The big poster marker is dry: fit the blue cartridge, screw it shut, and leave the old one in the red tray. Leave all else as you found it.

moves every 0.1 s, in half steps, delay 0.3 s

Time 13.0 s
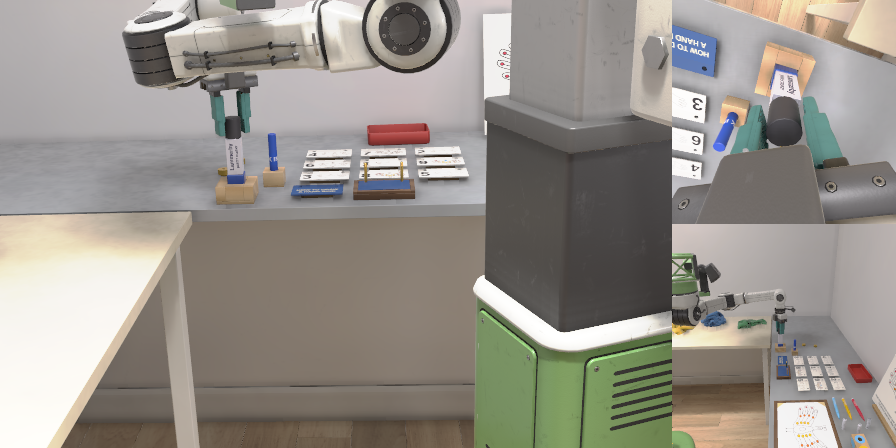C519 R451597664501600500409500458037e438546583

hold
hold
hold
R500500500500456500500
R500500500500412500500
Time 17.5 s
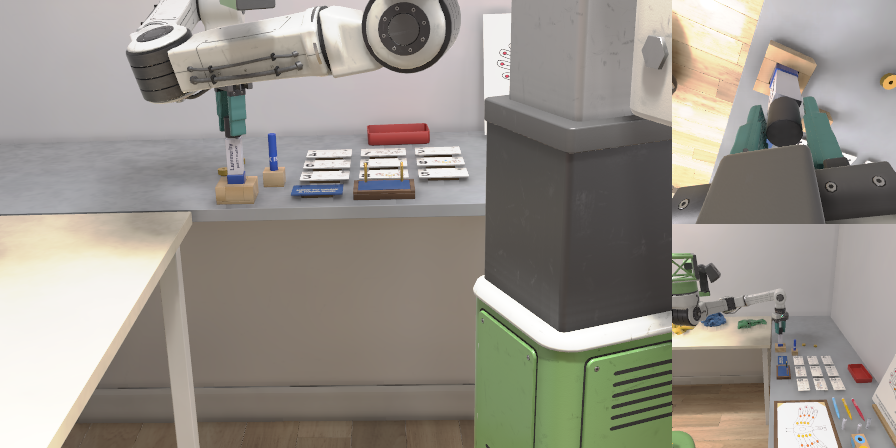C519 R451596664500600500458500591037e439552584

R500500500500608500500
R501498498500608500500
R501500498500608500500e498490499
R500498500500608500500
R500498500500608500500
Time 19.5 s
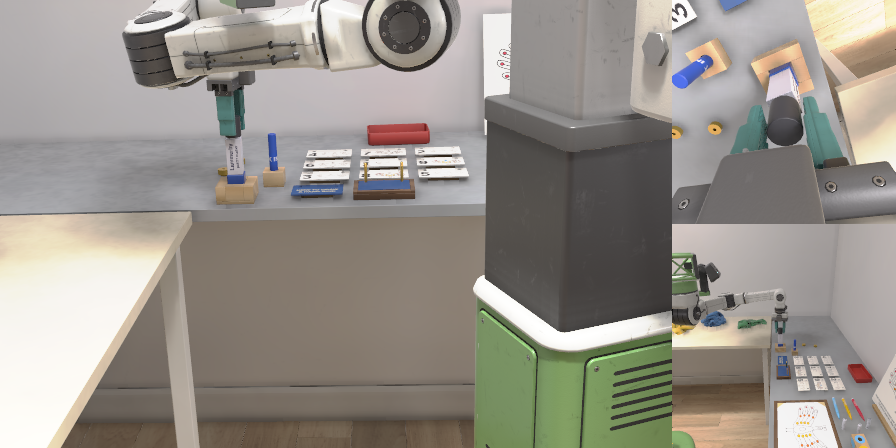C519 R451596664500600500465500406037e438546583

R501500498500564500500
hold
R500498500
R500500500500500500463
hold
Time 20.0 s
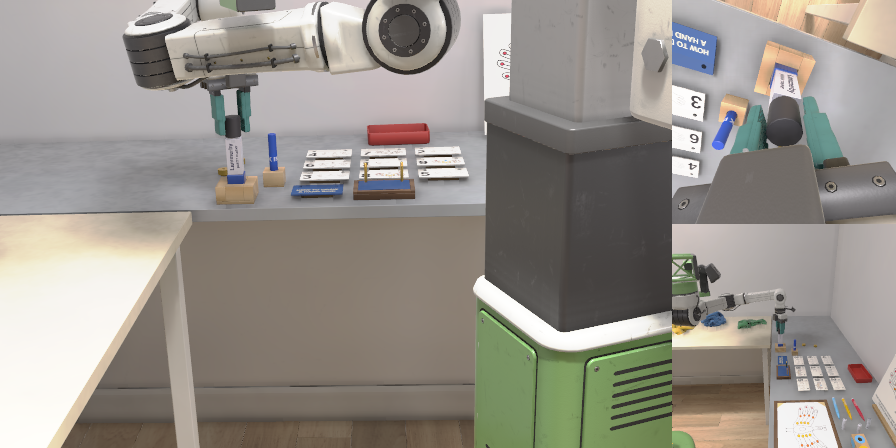C519 R451596664500600500410500457037e438547584

R500500500
hold
hold
hold
hold
hold
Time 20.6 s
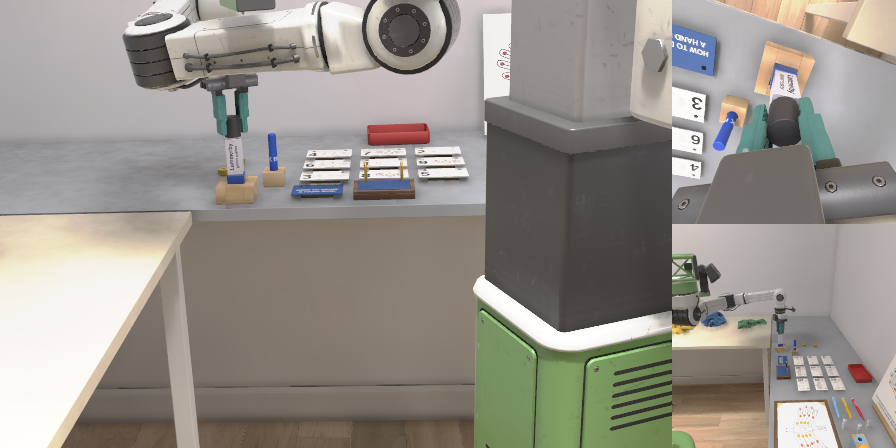C519 R451597664500600500409500458029e438547583

R500498500500456500500
R500498500500412500500
R500498500500394500500
R500498500500392500500e501508498
R500498500502392501500
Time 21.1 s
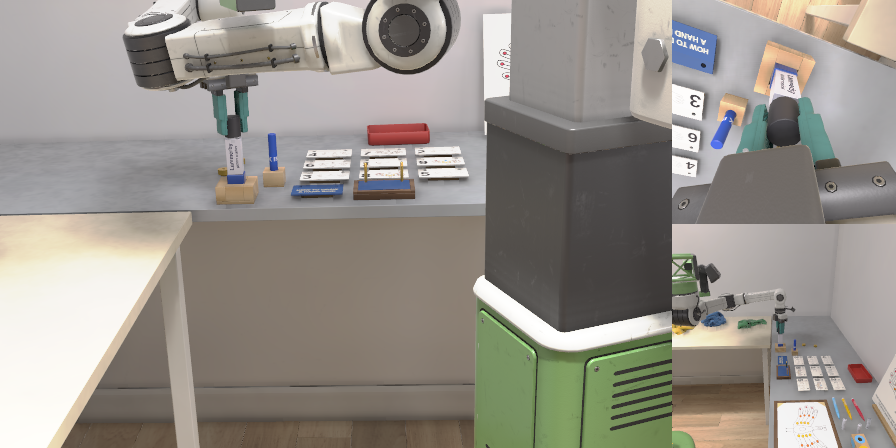C519 R451596664500600500415500448029e438548584

R500498500502392501500
R500500500500392500500e501508498
R500500500500392500500
R500498500502392501500e502508501
R500498500502392501500e498492499
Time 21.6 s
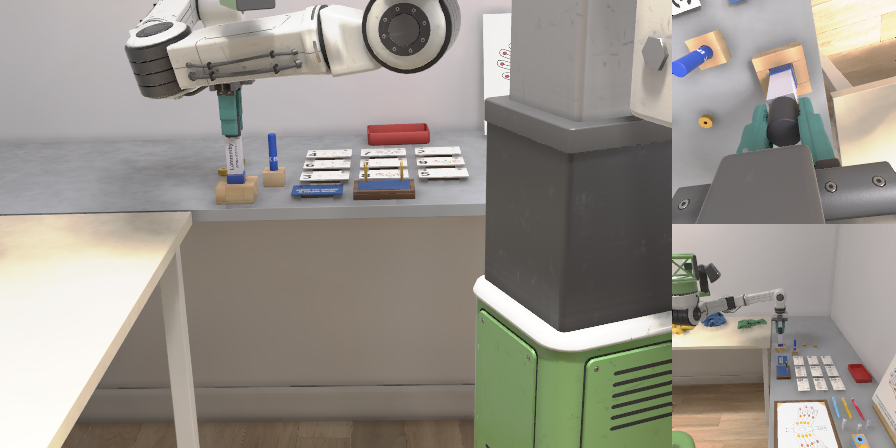C519 R451596664500600500496500400029e439551584

R500498500500392500500
R500498500500392500500e500500500
R500500500499392502500
R500498500499392502500e502506501
R500498500500392500500e497488498
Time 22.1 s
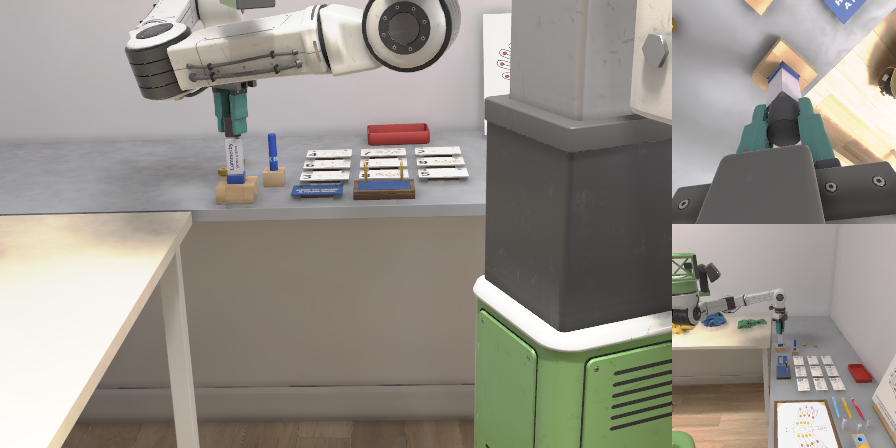C519 R451596664501600500581500441029e439551584

R500498500502392501500e497486498
R500498500499392502500
R500498500499392502500e502506501
R498500499500392500500
R498500499500394500500e498496499
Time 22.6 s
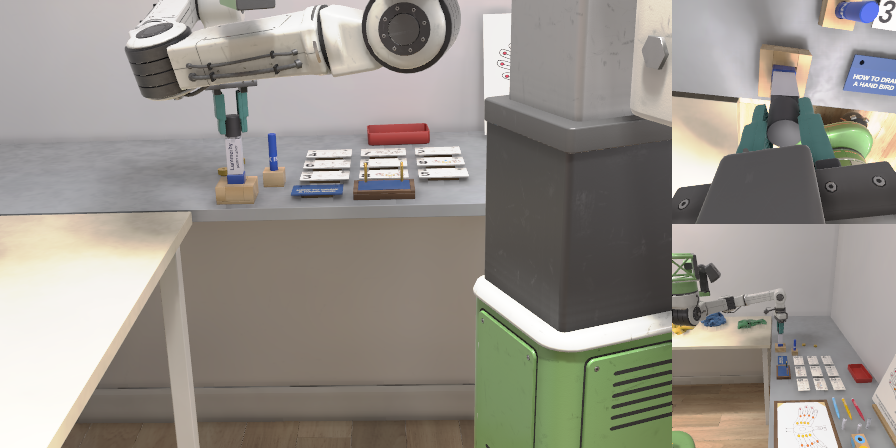C519 R452596664500600500594500535029e439551584

R500500500499392502500e497484498
R500498500499392502500
R500498500500392500500e502506501
R500498500500392500500
R501498498500392500500e502508501
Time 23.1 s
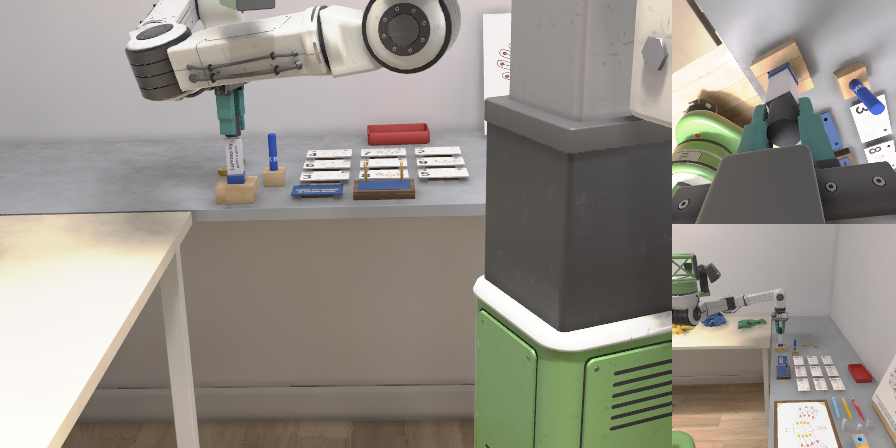C519 R451596664500600500523500597029e439551584

R501500498500392500500
R500500500500392500500
R500500500500400500510e504512505
R500500500500436500508
R500498500500476500500
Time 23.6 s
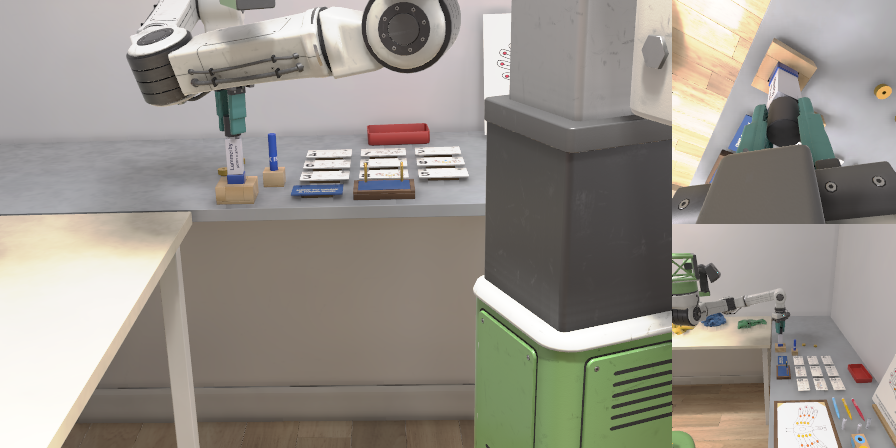C519 R451596664500600500432500573029e439553584

hold
hold
hold
R501500498500508500500
R501500498500544500500
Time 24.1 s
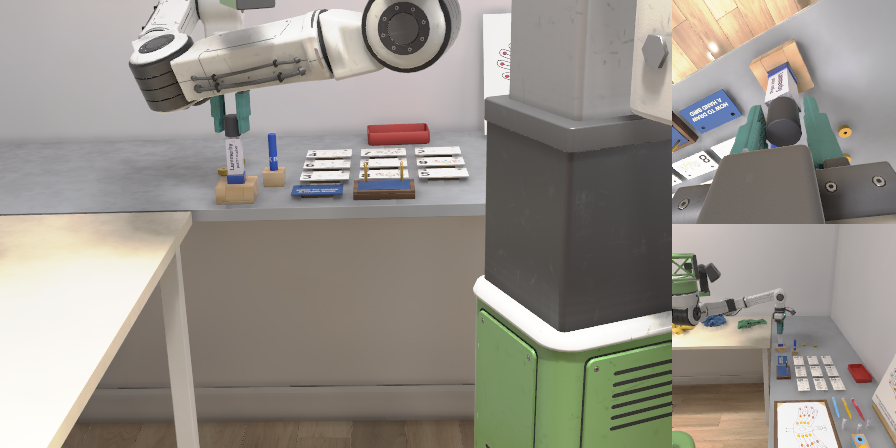C519 R451596664500600500406500533037e440555584

R500500500500582500500
R500498500500602500500e496482500
R500500500500608500500
R500500500500608500500
R500500500500608500500e497484498
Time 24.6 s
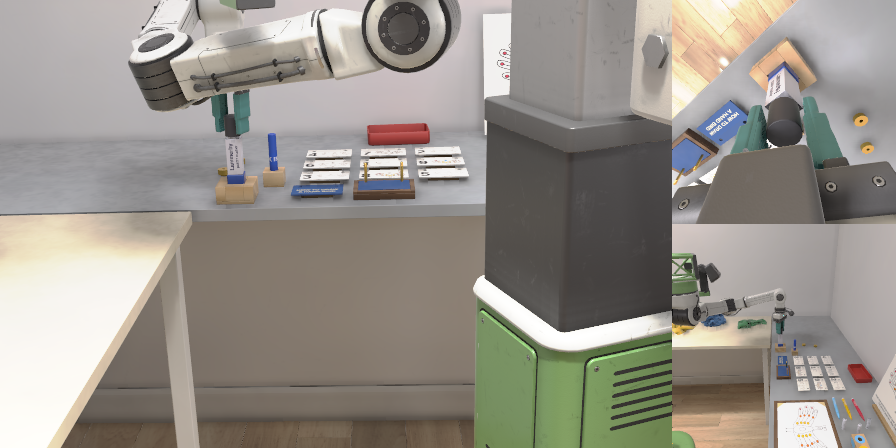C519 R451596664500600500420500560037e440554584

R501498498500608500500
R500498500500608500500
R500500500500608500500e498490499
R500500500500608500500
R501498498500608500500
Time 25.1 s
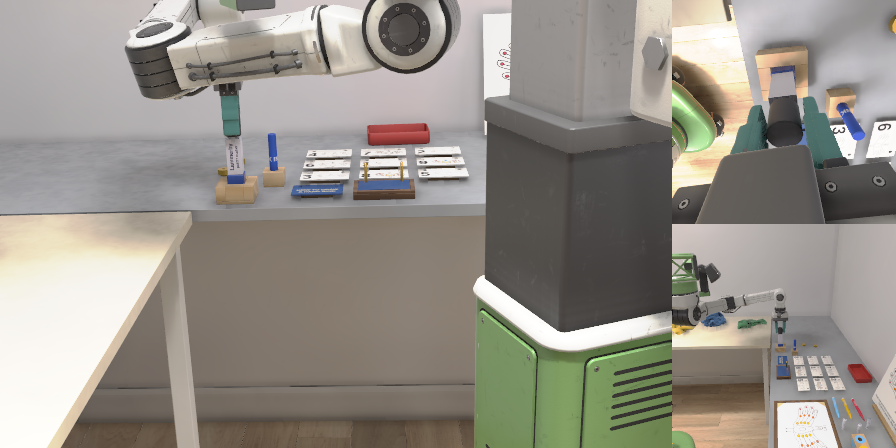C519 R451596664500600500505500600037e439550584

R500498500500608500500e498490499
R500498500500606500500
R500500500500606500500
R500500500500608500500
R500500500500608500500
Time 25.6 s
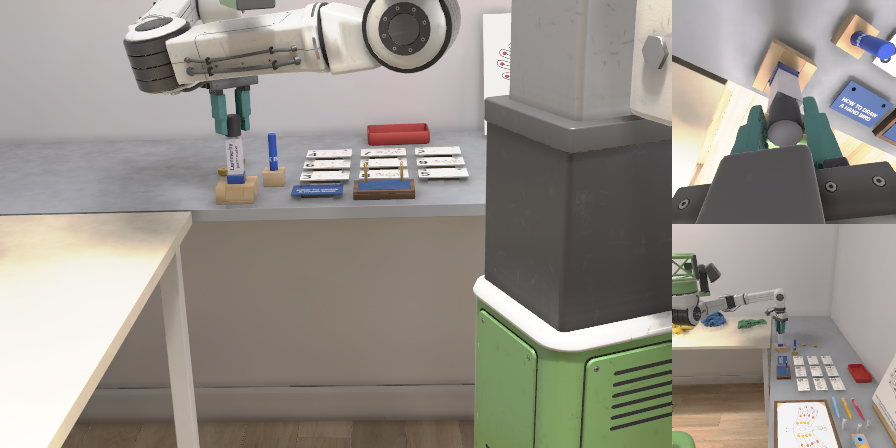C519 R451596664500600500586500551037e438548584

R500498500500608500500
R500500500500608500500
R501500498500608500500
R501500498500608500500
R500498500502608501500
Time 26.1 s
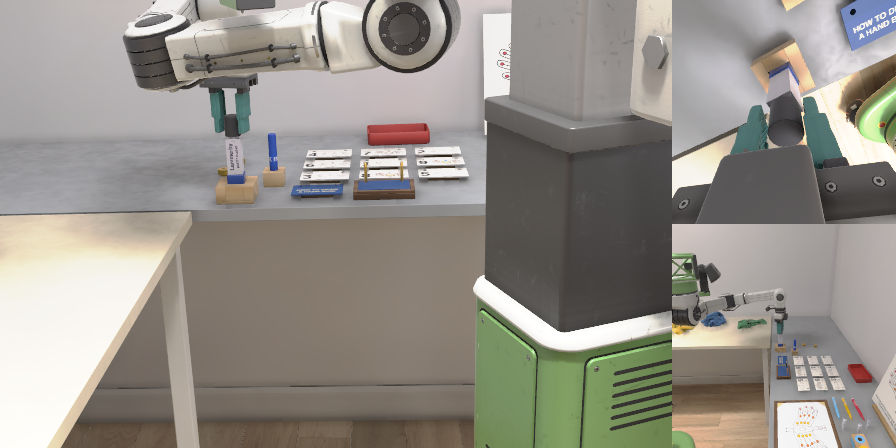C519 R451596664500600500590500457037e438547584

R500498500502608501500
R500498500500608500500
R500500500500608500500
R502500501500608500500
R500500500500606500500
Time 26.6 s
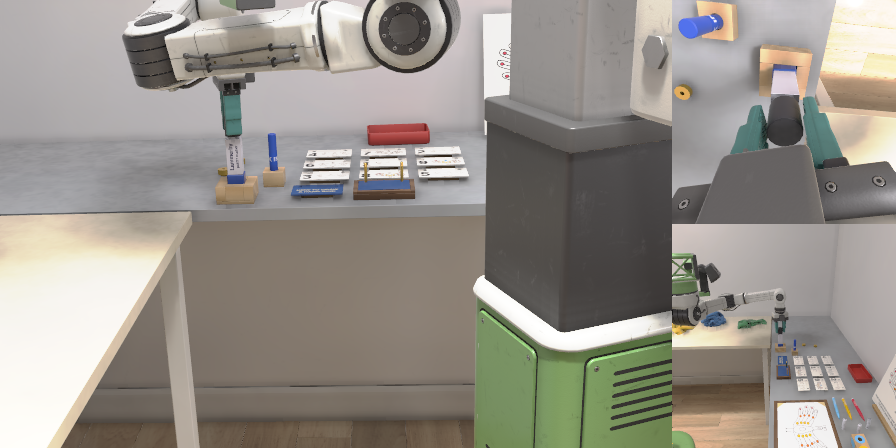C519 R451596664500600500514500401037e438547583

R500498500500606500500
R501498498500600500500
R501500498500566500500
R500500500
hold
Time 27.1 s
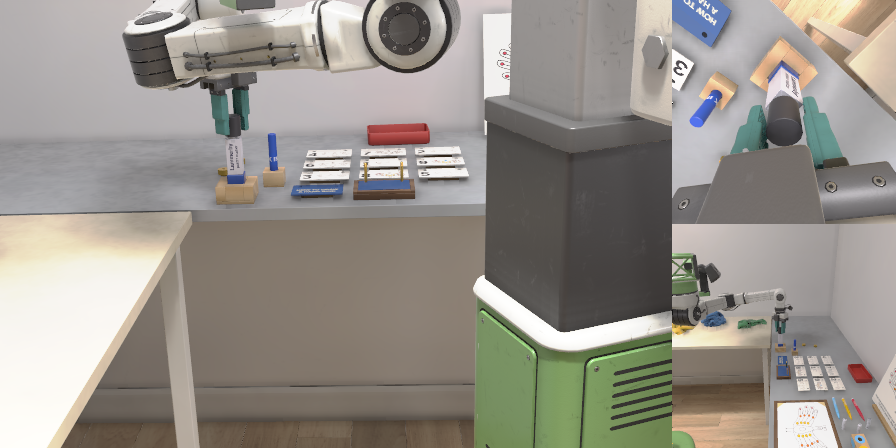C519 R451596664500600500425500433037e438547583

R502498501500500500463
hold
R500500500
hold
hold
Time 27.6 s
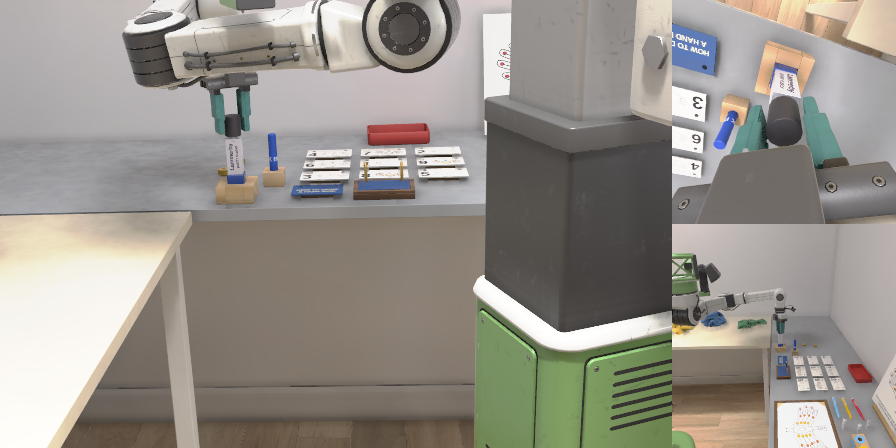C519 R451596664500600500409500458037e438547583

hold
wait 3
R501500498500456500500
R501500498500412500500
R500500500500394500500e502508501
R500500500500392500500
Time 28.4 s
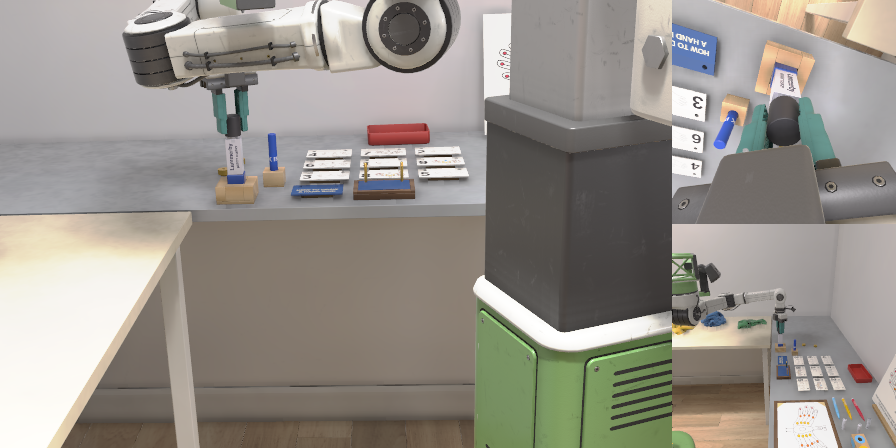C519 R451596664500600500409500458029e438547583

R500500500500392500500e502508501
R500500500500392500500
R500500500500392500500e502510501
R500500500500392500500
R500500500500392500500e502510501
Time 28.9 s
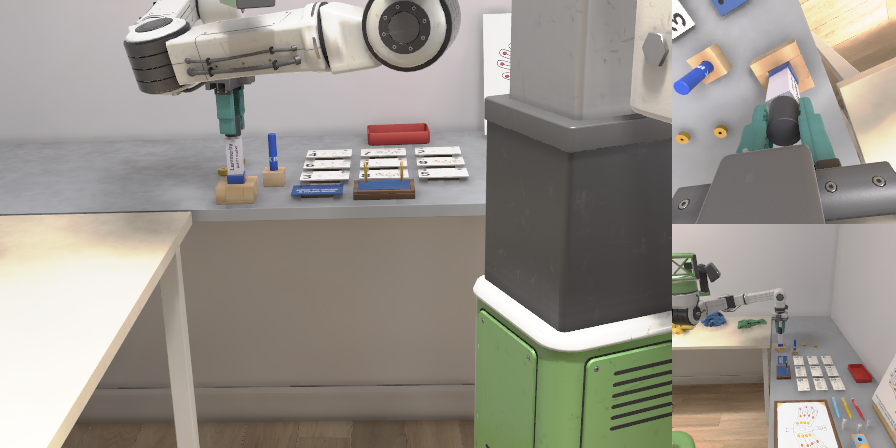C519 R451596664500600500477500403029e438549584

R500500500500392500500
R500500500500392500500e498496499
R500500500500392500500e497484498
R500500500500392500500
R500500500500392500500
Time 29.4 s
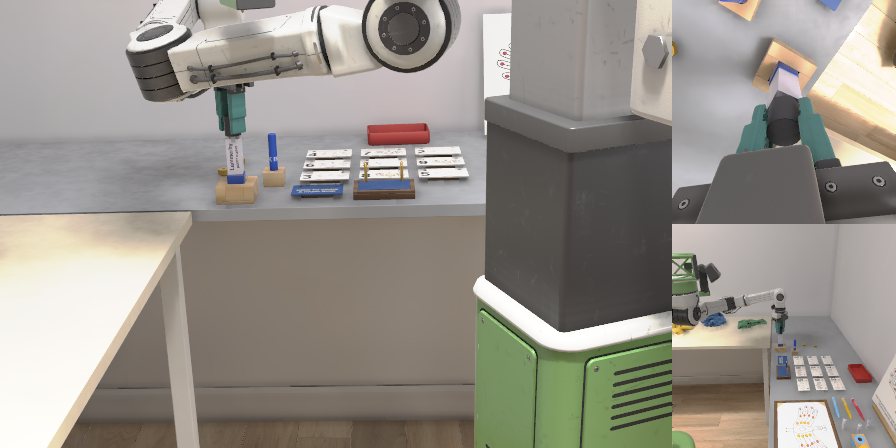C519 R451596664500600500568500427029e439552584

R500500500502392501500e502510501
R500500500499392502500e500500500
R500500500500392500500e497484498
R500500500500392500500
R500500500500392500500e500502500
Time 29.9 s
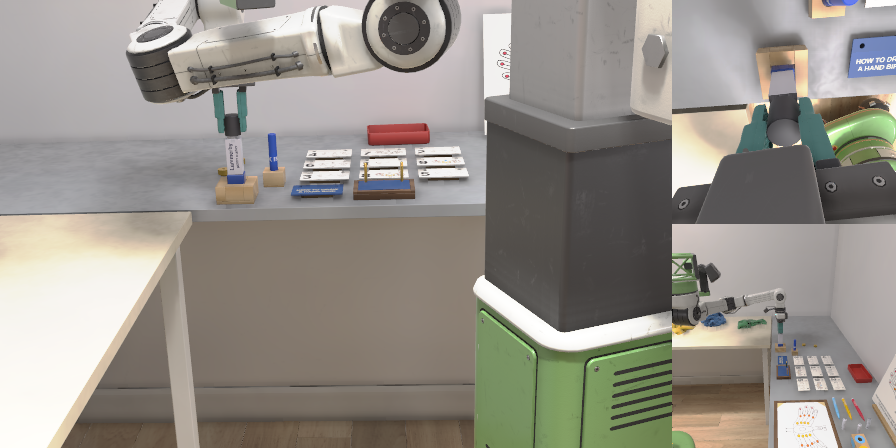C519 R451596664500600500599500516029e439552584

R500500500499392502500
R500500500499392502500
R500500500500392500500e498490499
R498500499500392500500e497484498
R498500499500392500500
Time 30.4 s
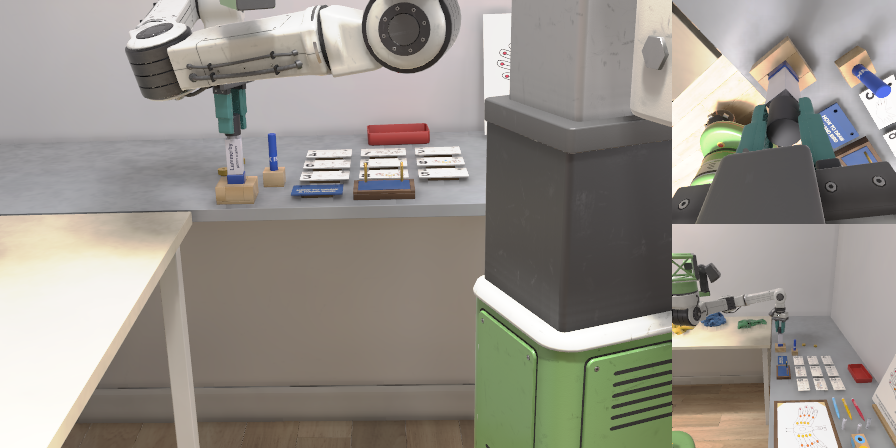C519 R452596664500600500541500591029e439551584

R500500500499392502500e502508501
R500500500499394502500
R500500500500394500500e502508501
R500498500500400500500
R500490500500434500500
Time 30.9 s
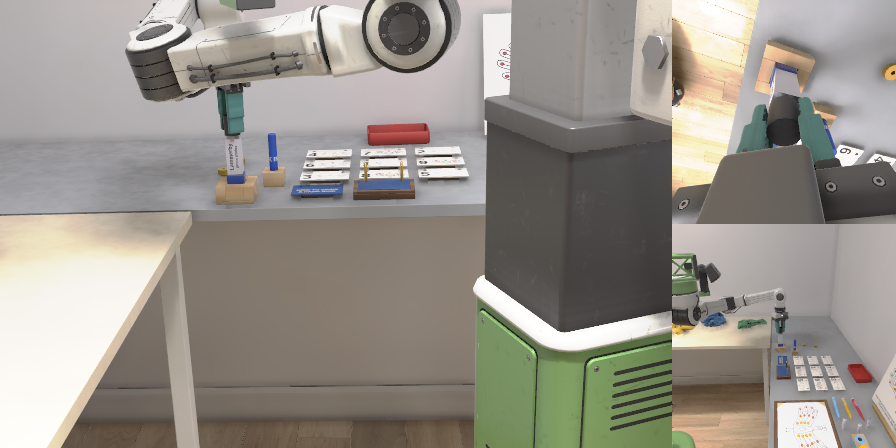C519 R451596664500600500447500585029e439551584

R500480500
R501474498
R501478498
R502486501
hold
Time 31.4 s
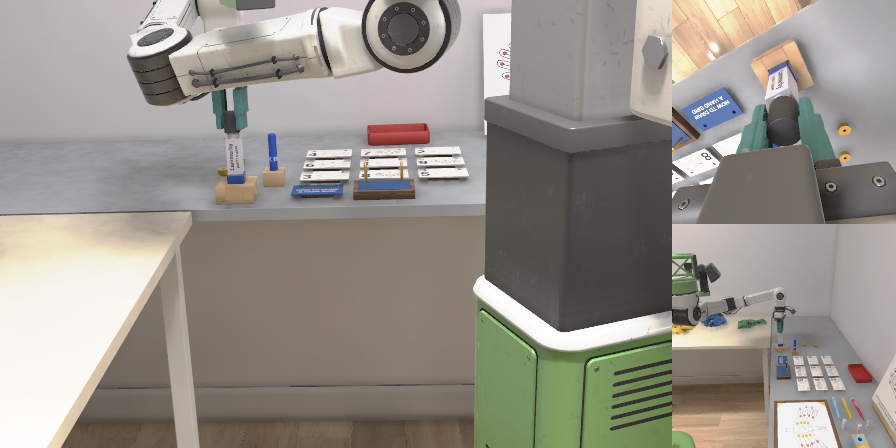C519 R451594664500600500406500533029e439552584

hold
hold
hold
hold
hold
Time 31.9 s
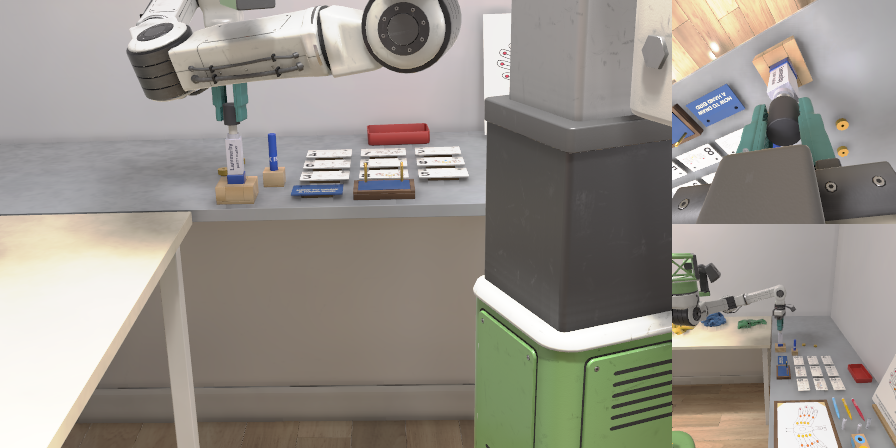C519 R451591664500600500406500533029e439551585

R498476499500514500500e496472500
R496452500500530500500e497466505
R483446501500542500500e500478507
R470462503500550500500e502492508
R456482504500556500500e502502504
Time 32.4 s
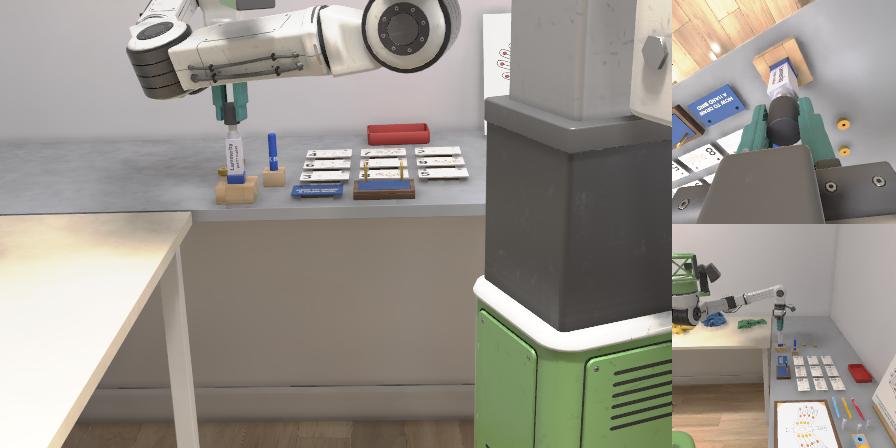C519 R451589664500600500407500537029e439549585

R447500503499556502500
R441510505499556502500
R439510505502558501500e500502500
R441512505502558501500e500502500
R446518505500556500500e501494503
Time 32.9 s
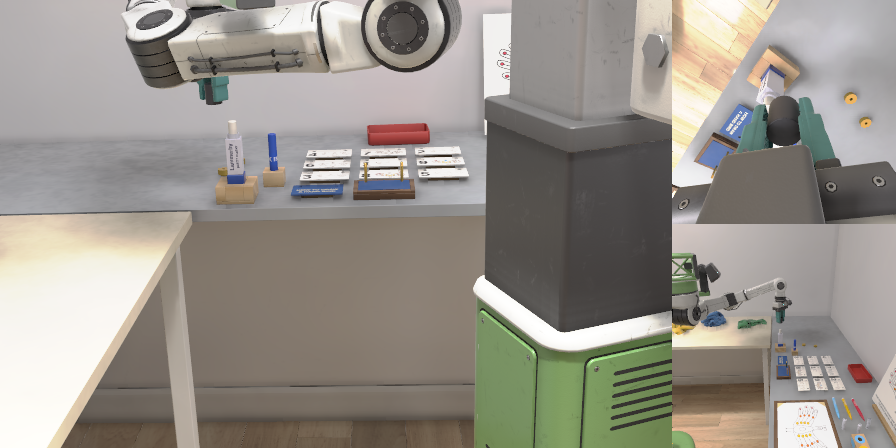C519 R443581665501600500433501574029e439546586

R449522504499556502500
R453528505500558500500
R461536502502558501500
R467544504502558501500e501508498
R475554503500556500500e503510499
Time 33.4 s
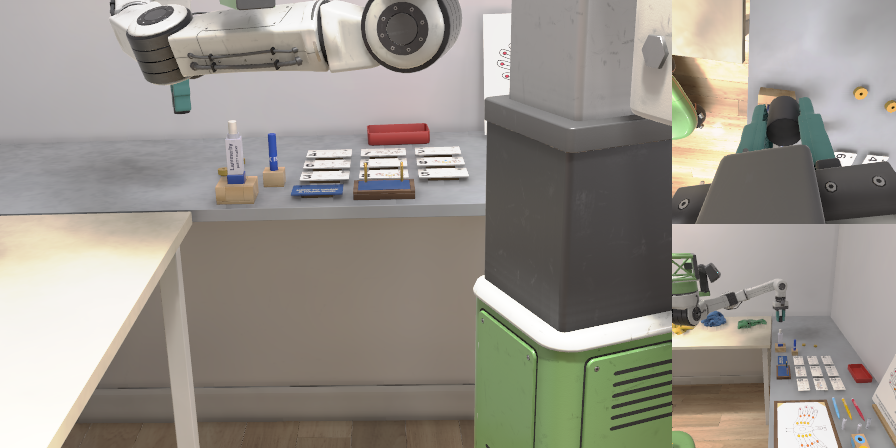C519 R427586667500600500478500598029e439545587

R483562501500556500500e503518499
R491572499500558500500
R496580500500558500500
R500584500500556500500
R500582500502554501500
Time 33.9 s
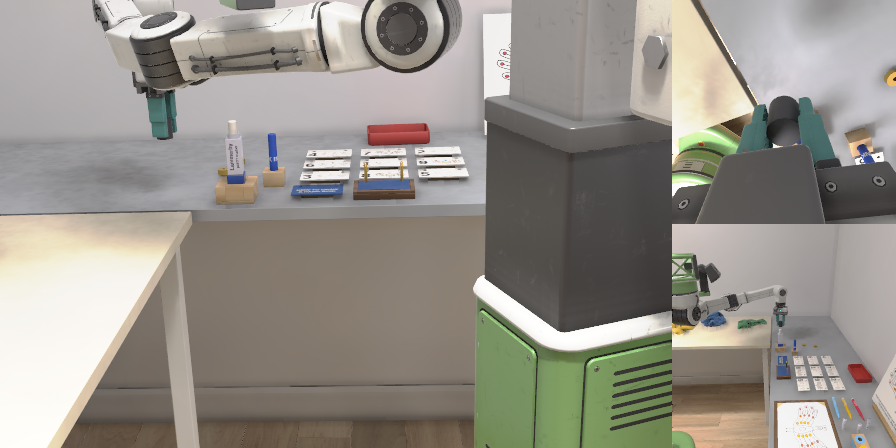C519 R419599667500600500530500595029e440548588

R500570500502546501500
R500556500500534500500
R502542501500520500500
R500532500500508500515
R501518498
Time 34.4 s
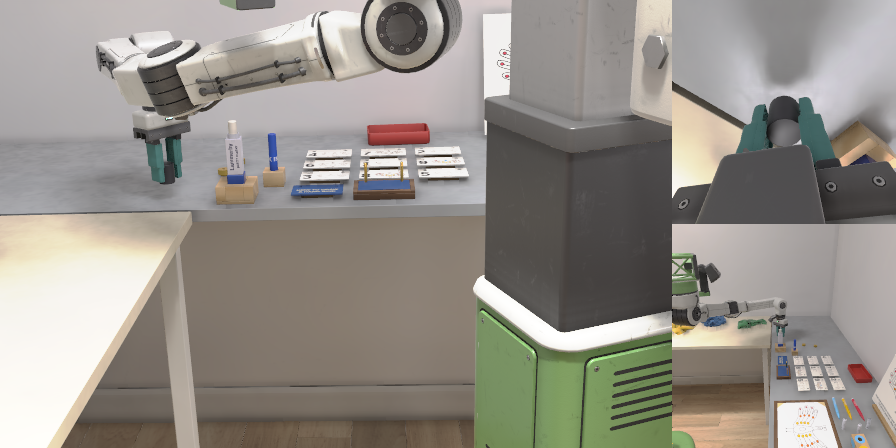C519 R419620667500600500571500570029e442558588

hold
R500502500
hold
hold
hold
